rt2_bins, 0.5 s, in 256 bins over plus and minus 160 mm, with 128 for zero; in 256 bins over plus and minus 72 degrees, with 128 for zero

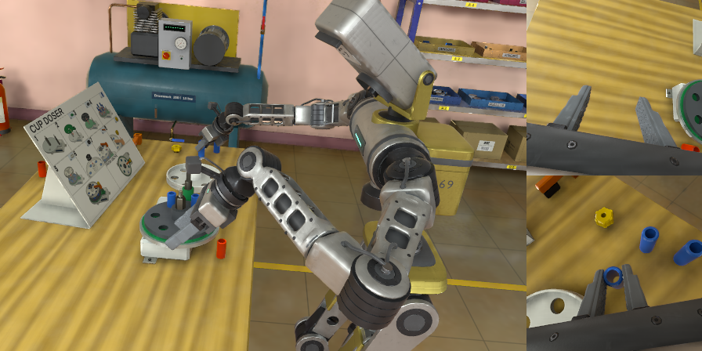R 524 -575 60, 52 -38 -77, -58 -81 0, 22. L 479 260 241, 67 -6 -74, -8 -100 0, 60. Base. Camera 363 1055 761, -4 -90 -44, -100 0 9

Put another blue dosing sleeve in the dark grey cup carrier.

0 116 199 171 128 128 133 216 128 128 128 128 128 128 115 128 128 128
